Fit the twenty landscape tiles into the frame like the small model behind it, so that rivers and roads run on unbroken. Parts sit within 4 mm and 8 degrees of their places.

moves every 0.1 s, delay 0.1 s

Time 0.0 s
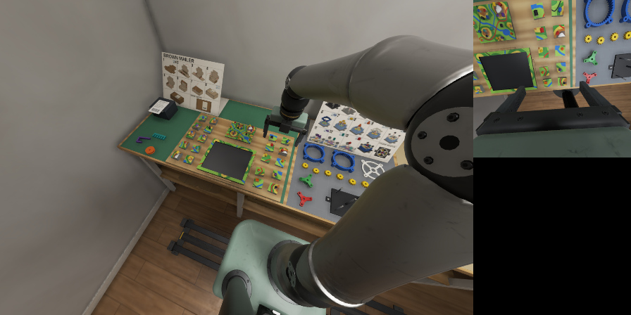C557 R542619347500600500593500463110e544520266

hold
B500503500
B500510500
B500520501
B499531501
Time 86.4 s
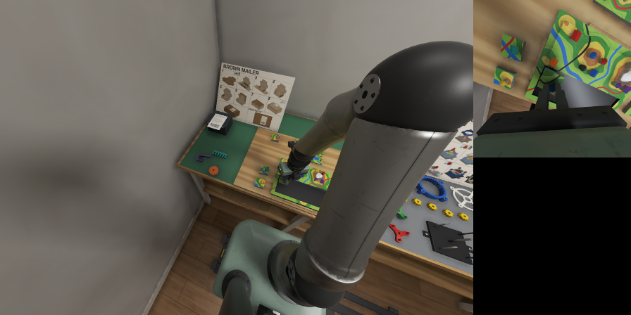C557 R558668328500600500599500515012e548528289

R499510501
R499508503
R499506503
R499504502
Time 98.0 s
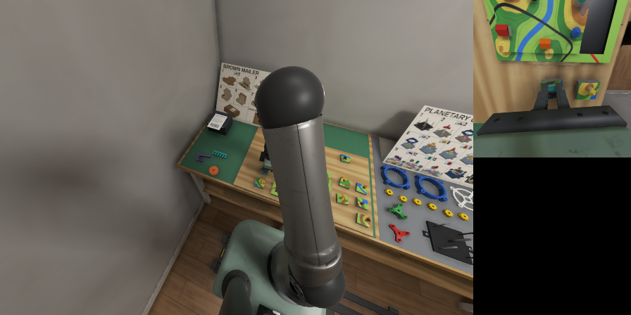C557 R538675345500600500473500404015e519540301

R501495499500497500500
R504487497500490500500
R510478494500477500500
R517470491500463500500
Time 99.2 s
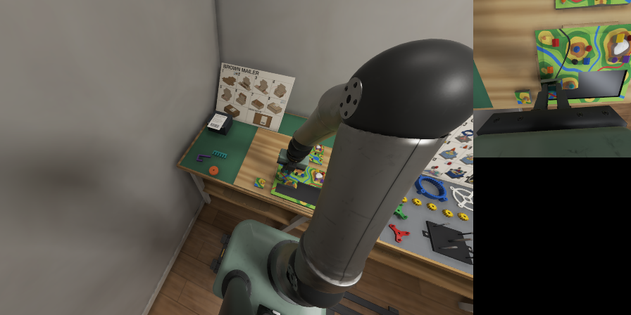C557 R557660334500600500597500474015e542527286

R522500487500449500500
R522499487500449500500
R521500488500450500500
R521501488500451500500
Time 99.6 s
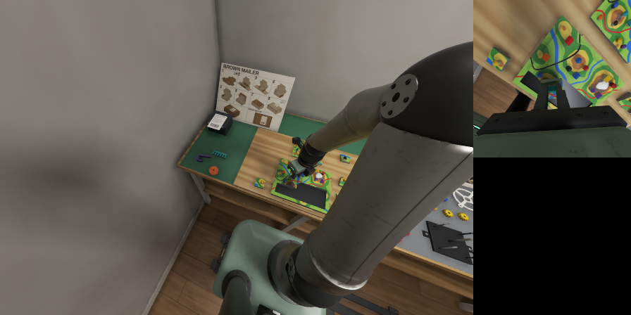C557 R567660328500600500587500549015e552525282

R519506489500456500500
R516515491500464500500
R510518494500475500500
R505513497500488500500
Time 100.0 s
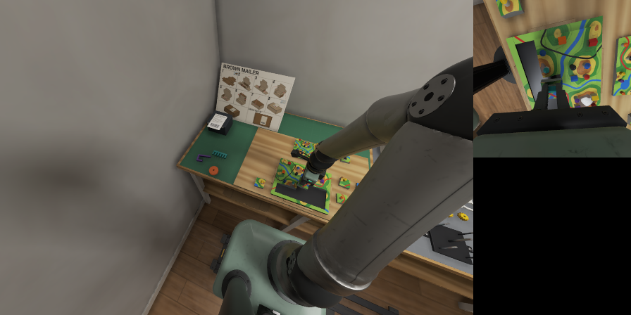C557 R575665324500600500544500590015e560526282

R501507499500496499500
R500504500
hold
hold
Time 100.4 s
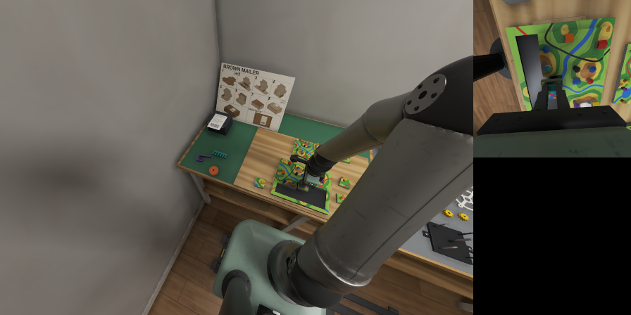C557 R575668323501600500537500593015e562528285

R500500500
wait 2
R500502499
R501505499
R501508500
R500511500
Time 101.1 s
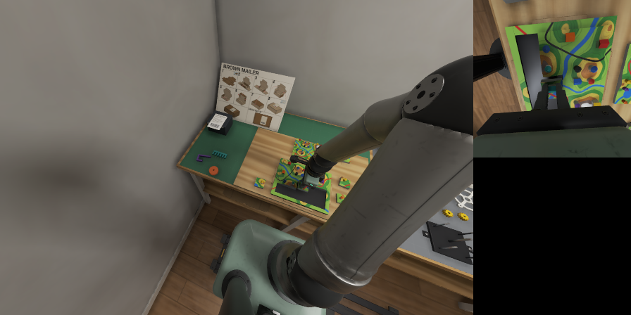C557 R575669323501600500537500593015e563528286

R499511502
R499509503
R499506503
R499503501
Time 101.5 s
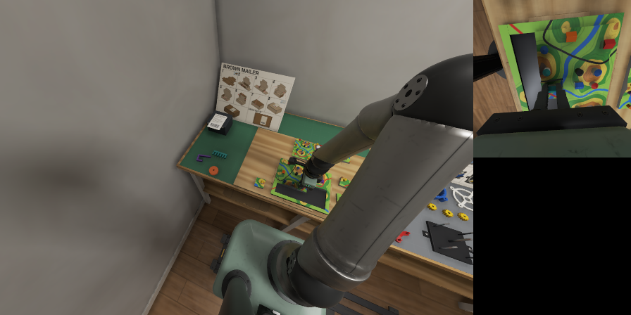C557 R575673324500600500537500593015e564531290

hold
R500501500
hold
hold
R500500500500500501510
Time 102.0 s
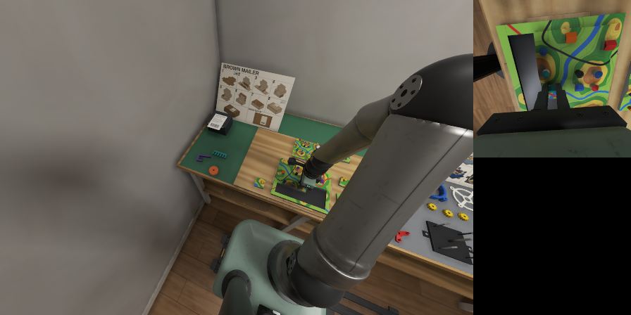C557 R575674324501600500537500593015e564532291

hold
hold
hold
R500499500
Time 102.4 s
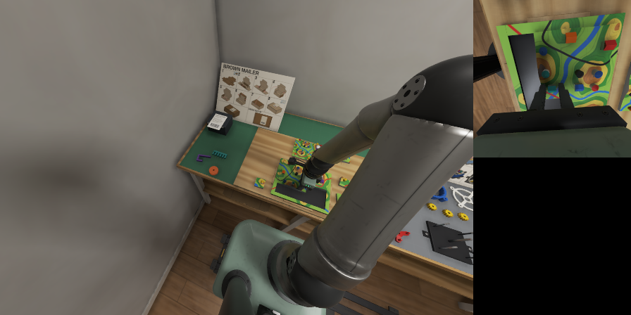C557 R575674324500600500537500593025e565532291

R500492500
R502484502
R513480507500499500500
R527481515e504496490
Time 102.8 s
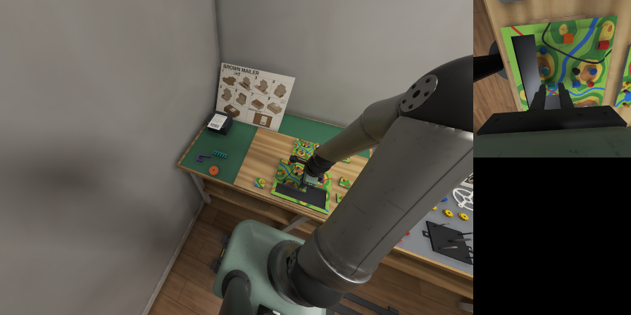C557 R576669325500600500537500593025e564530288

R542488524500498500500
R551496530
R556500532500498500500
R556500531500498499500
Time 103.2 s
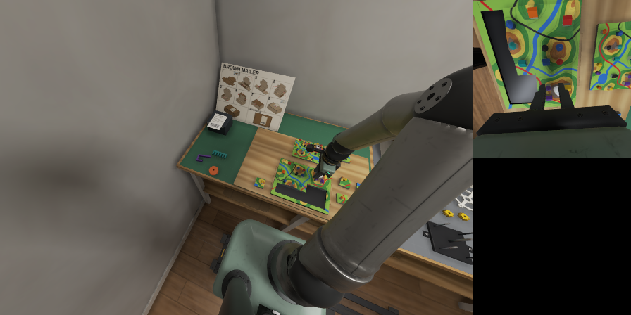C557 R595665336499600500535500594025e570532288

R556500531500498499500
R556500532501498500500
R555500532501498500500
R554500531500498499500
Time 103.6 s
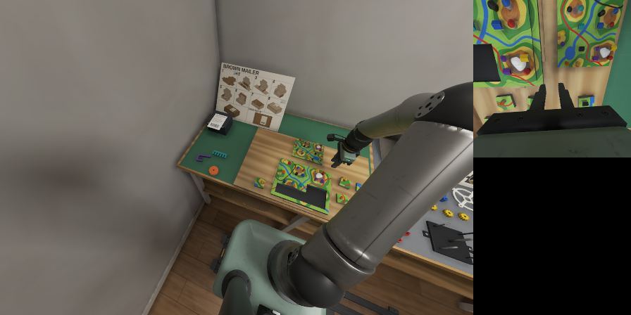C557 R620665349499600500531500595025e584541294

R550500529500498499500
R543501524501498500500
R528506516
R514512509
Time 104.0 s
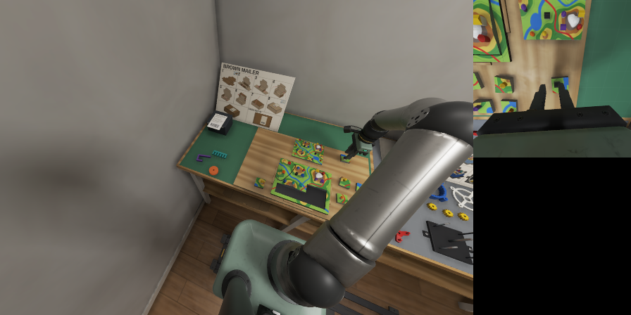C557 R640665361499600500529500596025e595554300

R504512504
R501509501500500499500
R500505500
R499502500
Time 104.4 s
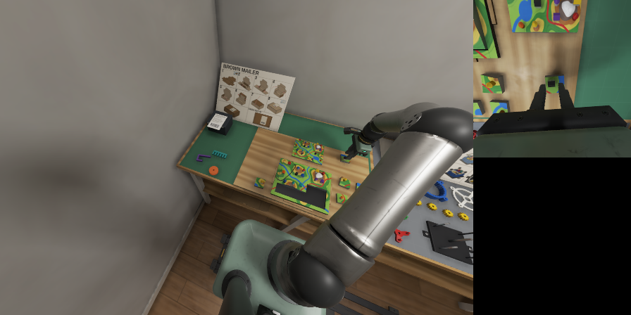C557 R643670362500600500529500596025e598559303

hold
R500500500
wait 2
R500503499
R500506499
R500509499
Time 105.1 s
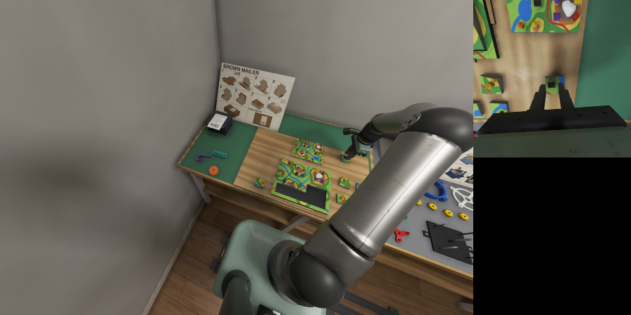C557 R642671362500600500529500596025e598560303

R500510500
R500509500
R500506500
hold
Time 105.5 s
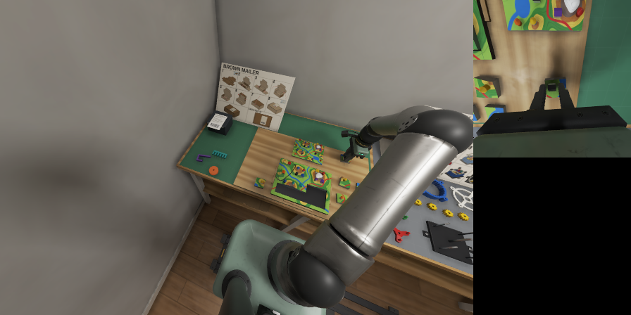C557 R642675362500600500529500596025e599562304

hold
hold
R500500500500500500475
hold
hold
